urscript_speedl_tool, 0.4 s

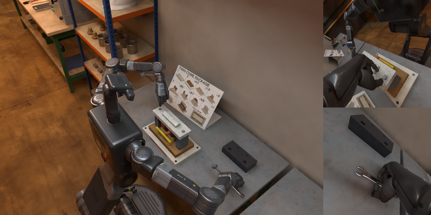R 398 1339 754, 0 100 0, 80 0 60, 8, tips 17 31 106, 18 64 107, 6 44 74, -10 40 66, -21 39 60. L -15 1086 1184, 0 100 0, -17 0 99, 13, tips 15 -27 125, 15 -67 126, 6 -44 74, -10 -40 66, -21 -39 59. Base. Camera 2185, 0 69 72, 100 0 0

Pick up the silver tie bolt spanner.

speedl(in_tool([-0.001, 0.001, 0.003, 0.00, 0.00, 0.00]), a=5) # right
rq_move(247) # right
set_thumb([0.000, 0.004, 0.002]) # right
set_index([0.001, -0.010, 0.001]) # right
set_middle([0.000, 0.000, 0.000]) # right
set_ring([0.000, 0.000, 0.000]) # right
set_little([0.000, 0.000, 0.000]) # right
speedl(in_tool([-0.001, 0.000, 0.000, 0.00, 0.00, 0.00]), a=5) # left
rq_move(220) # left
set_thumb([0.000, 0.000, 0.000]) # left
set_index([0.000, 0.000, 0.000]) # left
set_middle([0.000, 0.000, 0.000]) # left
set_ring([0.000, 0.000, 0.000]) # left
set_little([0.000, 0.000, 0.000]) # left
set_base([0.000, 0.000, 0.000])
